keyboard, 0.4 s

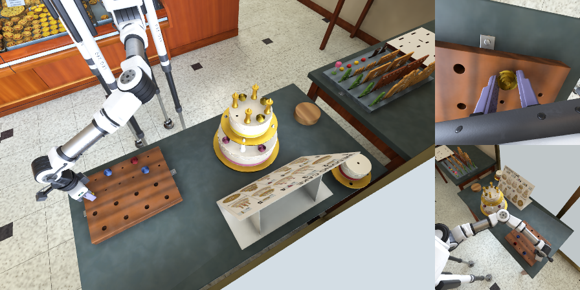R -517 775 284, 2 100 1, -77 1 63, 29. Base. Camera 825, -3 84 54, 100 3 0

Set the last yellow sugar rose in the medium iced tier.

> d6 r60 w2 q3 x3
